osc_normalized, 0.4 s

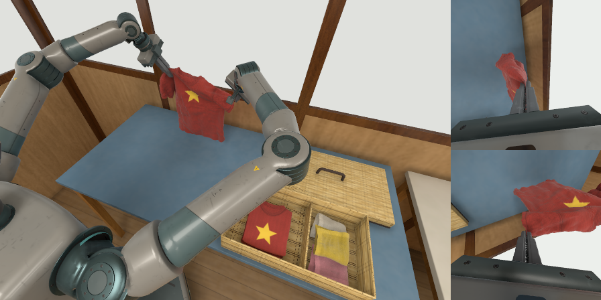R 830 -222 1154, 58 32 -75, 18 85 50, 3. L 831 114 1207, 46 -20 -86, 88 5 46, 3. Base. Camera 64 -476 1658, 64 26 -72, 38 -93 1

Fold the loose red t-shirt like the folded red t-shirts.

[-0.115, 0.001, -0.228, 0.000, 0.000, 0.000, 0.95, -0.136, -0.003, -0.238, -0.002, 0.036, 0.000, 0.92, 0.000, 0.000, 0.000]
